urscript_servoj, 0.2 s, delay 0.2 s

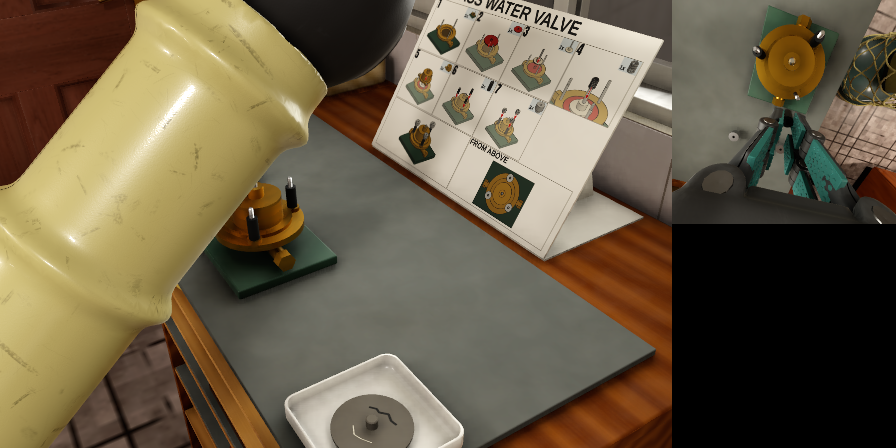R joints 132 17 65 93 -51 -79 -9, 700 77 1037, 1 1 -100, -95 30 -1, 13. Torso joints 455. Camera 196 -589 1405, 63 57 -53, 65 -76 -5
servoj([2.3001, 0.2908, 1.1311, 1.6213, -0.8815, -1.3778, -0.1558])
rq_move(226)
set_torso([0.455])

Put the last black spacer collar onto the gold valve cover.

servoj([2.2875, 0.3449, 1.1681, 1.6898, -0.9149, -1.4003, -0.3435])
rq_move(255)
set_torso([0.454])
